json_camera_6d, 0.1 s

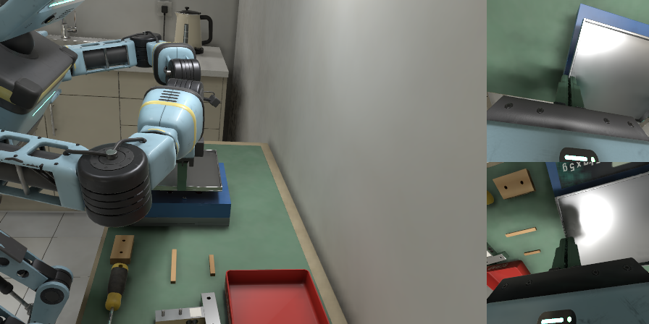R -141 50 935, -9 89 44, -12 -45 88, 3. L -168 -39 1120, -9 90 43, 12 44 -89, 3. Base. Camera 1393, 9 -90 -43
{"right": {"position": [-0.141, 0.050, 0.935], "rotation": [-0.988, -0.029, -0.154, -0.125, -0.449, 0.885], "gripper": 0.003}, "left": {"position": [-0.168, -0.039, 1.120], "rotation": [0.988, 0.026, 0.150, 0.123, 0.439, -0.890], "gripper": 0.003}, "base": [0.000, 0.000, 0.000]}

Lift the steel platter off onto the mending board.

{"right": {"position": [-0.116, 0.034, 0.929], "rotation": [-0.988, -0.028, -0.154, -0.125, -0.448, 0.885], "gripper": 0.000}, "left": {"position": [-0.144, -0.056, 1.116], "rotation": [0.989, 0.023, 0.149, 0.123, 0.442, -0.888], "gripper": 0.000}, "base": [0.000, 0.000, 0.000]}
